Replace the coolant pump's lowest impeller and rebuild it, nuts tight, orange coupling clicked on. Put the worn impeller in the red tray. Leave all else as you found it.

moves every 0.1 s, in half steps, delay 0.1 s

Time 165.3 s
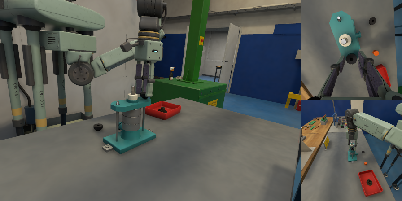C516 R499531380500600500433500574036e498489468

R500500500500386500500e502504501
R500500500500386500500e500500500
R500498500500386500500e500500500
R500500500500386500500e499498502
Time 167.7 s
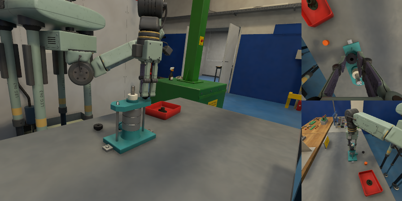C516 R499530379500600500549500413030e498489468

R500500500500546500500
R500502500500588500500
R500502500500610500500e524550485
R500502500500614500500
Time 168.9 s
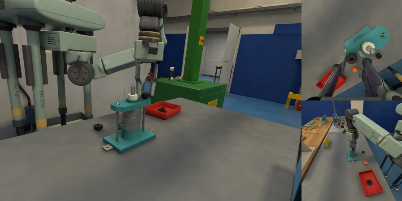C516 R499530379500600500400500503029e503498465

R499502502500614500500e497494501
R499502502500612500500e501502498
R499502502501612498500e503506499
R499502502500614500500e503506499
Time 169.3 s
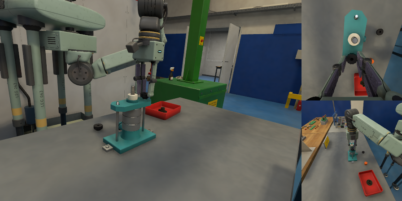C516 R499531379500600500427500568029e502498465

R499502502500614500500e497496501
R499502502500616500500e499498502
R499502502500616500500e499498502
R499502502500614500500e503506499
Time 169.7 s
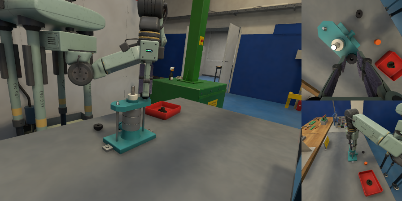C516 R499531379500600500502500600029e502498465

R499502502500612500500e500502500
R499502502500614500500e499498504
R499502502500614500500e502504501
R499502502500606500500
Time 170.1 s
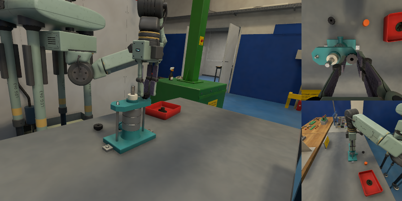C516 R499531379500600500576500565029e502498465

R499502502500566500500
hold
R499500502500504500500
hold
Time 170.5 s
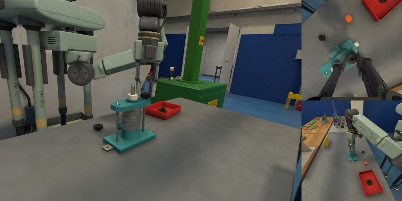C516 R499531379500600500598500520029e504501464

R499500502500500500510
R499500502500500500507
hold
hold
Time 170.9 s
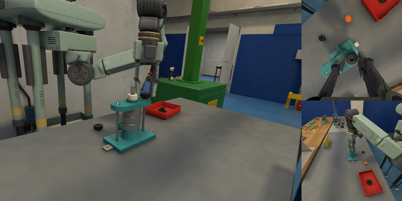C516 R498531380500600500598500520036e504501464

R501500498500490500500
R501500498500452500500
R500500500500412500500e482462515
R499500502500392500500
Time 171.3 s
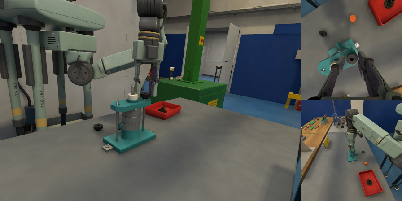C516 R499531379500600500591500541036e503500464

R500500500500384500500
R502500501500386500500
R500500500500386500500e488478509
R500498500498386499500e499496504
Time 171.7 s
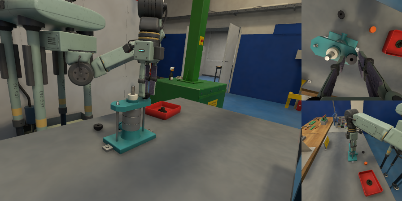C516 R499531380500600501530499595036e498490467

R500500500498386499500e499498502
R500500500500386500500e500502500
R500500500500386500500e503508497
R500500500500386500500e500500500
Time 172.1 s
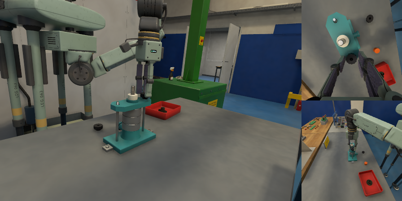C516 R498531380500600500449500586036e498489468

R500500500500388500500e502502501
R500500500500386500500e500498500
R500502500500384500500e500500500
R500500500500384500500e499500502
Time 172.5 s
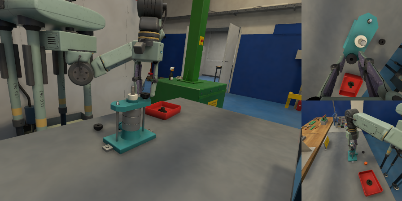C516 R499531379500600500402500520036e498490467

R500500500500388500500e497496501
R500500500500388500500e500500500
R500500500500386500500e499498502
R500500500500386500500e499500502
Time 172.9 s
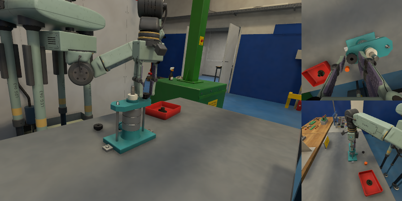C516 R499531380500600500419500441036e498489468

R500500500500388500500e504508499
R500500500500386500500e502504501
R500500500500386500500e500500500
R500500500500388500500e500500500
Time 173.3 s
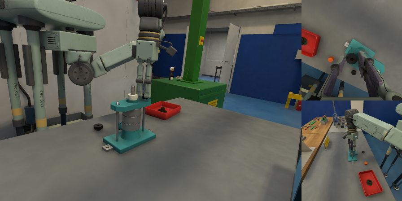C516 R499531380500600500490500401036e498490468

R500500500500394500500e500500500
R500500500500430500500
R500500500500474500500
hold
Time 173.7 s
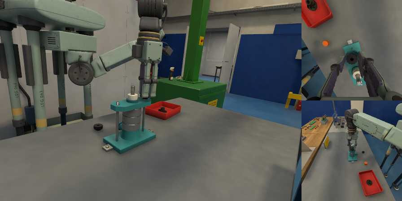C516 R499531380500600500549500413036e498489468

R500500500500500500463
hold
hold
hold
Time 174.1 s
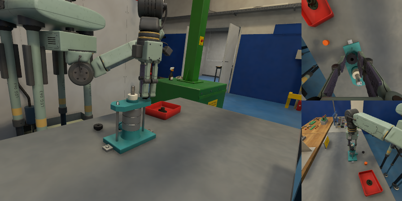C516 R499531379500600500549500413030e498489468

hold
hold
hold
hold
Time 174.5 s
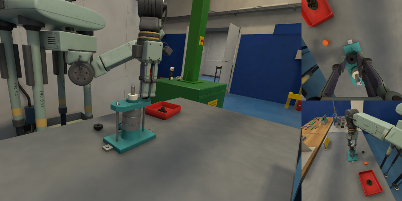C516 R499531379500600500549500413030e498489468

R500500500500508500500
R500500500500548500500
R500500500500590500500
R500500500500608500500
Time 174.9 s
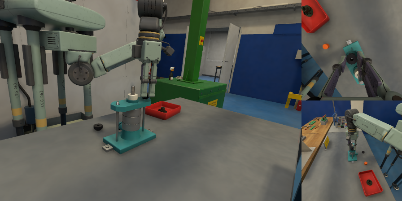C516 R499531379500600500528500404029e499491467

R500500500500614500500
R500500500500612500500e511522493
R500500500500612500500e500500500
R499500502500612500500e500500500
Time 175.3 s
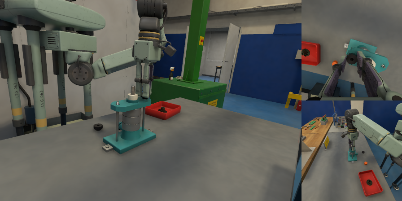C516 R499531379500600500448500414029e503498465

R499500502500616500500e500502500
R499500502500616500500e503506499
R499500502500614500500e497496501
R499500502500614500500e499498502
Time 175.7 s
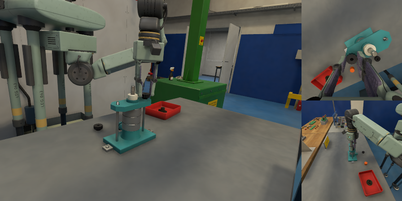C516 R499531379500600500402500481029e503498465

R499500502500616500500e499498502
R499500502500614500500e503506499
R499500502500614500500e500502500
R499500502500616500500e497496501
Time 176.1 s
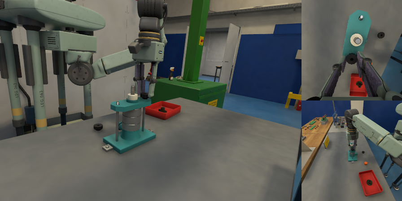C516 R499531379500600500427500568029e503498465

R499500502500614500500e499500502
R499500502500612500500e499496504
R499500502500616500500e499498502
R499500502500614500500e499498502
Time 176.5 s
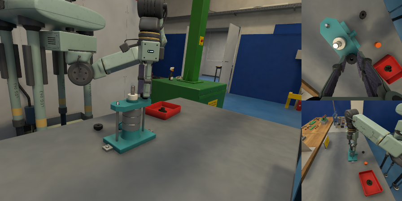C516 R499531379500600500491500600029e502498465

R499500502500614500500e502506501
R499500502500612500500e500500500
R499500502500614500500e499498504
R499500502500616500500e502504501
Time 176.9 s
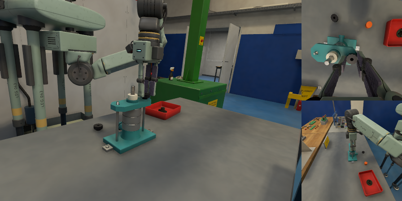C516 R499531379500600500576500566029e502498465

R499500502500606500500
R499500502500566500500
R499500502500526500500
hold
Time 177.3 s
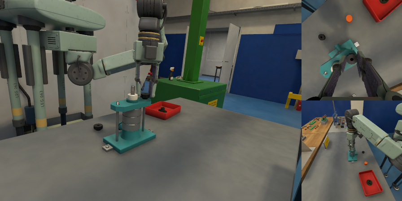C516 R499531379500600500598500521029e504501464

hold
R499500502500500500510
R499500502500500500507
hold
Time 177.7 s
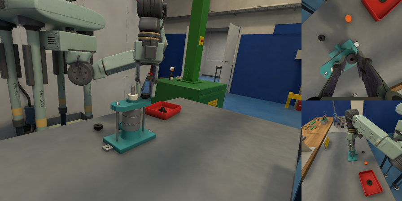C516 R498531380500600500598500520033e504501464

hold
R501500498500492500500
R501500498500454500500e490476509
R500500500500412500500
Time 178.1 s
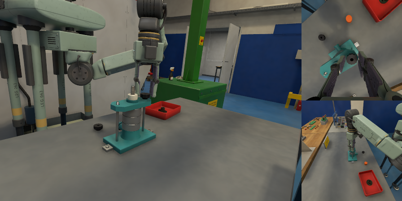C516 R499531379500600500597500526036e504501464

R499500502500390500500
R500500500500384500500
R502500501500384500500
R500500500500388500500e486476508
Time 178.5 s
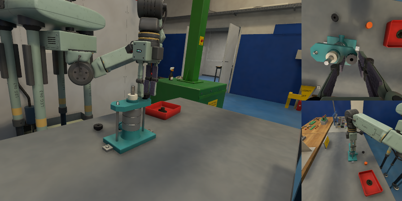C516 R499531380500600501550499587036e500492467

R500498500498386499500e497496503
R500500500498388499500e502504501
R500500500500388500500e503506499
R500500500499386502500e503506499
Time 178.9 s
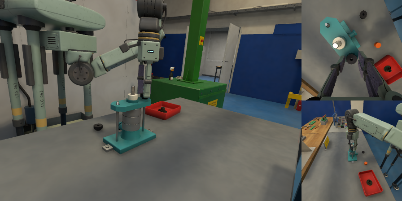C516 R499531380500600500469500595036e498490468

R500500500500386500500e497498501
R500500500500386500500e500500500
R500500500500388500500e500498500
R500500500500386500500e500498500
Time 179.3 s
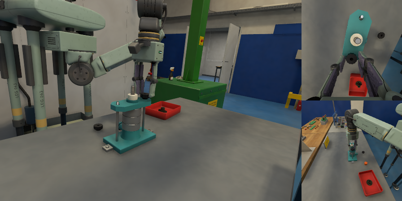C516 R498531379500600500409500540036e498490468

R500500500500388500500e500500500
R500500500500386500500e497496501
R500500500500386500500e500500500
R500500500500384500500e497496501
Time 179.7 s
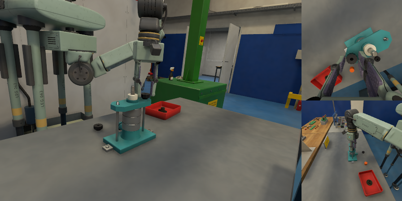C516 R499531380500600500413500451036e498489468

R500500500500386500500e500500500
R500500500500384500500e504508499
R500500500500388500500e503504499
R500500500500388500500e500500500
